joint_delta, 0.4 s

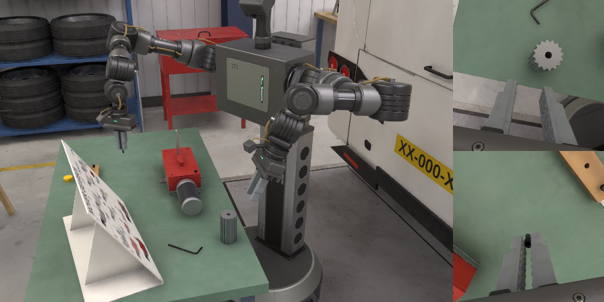R joints 112 26 -115 96 -72 17 -52, 563 -220 952, 1 0 -100, 50 -86 1, 8. L joints 119 67 -110 116 -68 5 -70, 523 393 1006, 36 -21 -91, -50 -87 0, 27. Torso joints 690. Base. Camera 1262 1070 1633, -62 -65 -45, -72 69 -1

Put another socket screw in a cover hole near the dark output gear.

R542479521715541481733492 L499500500500500499500500 B500500500
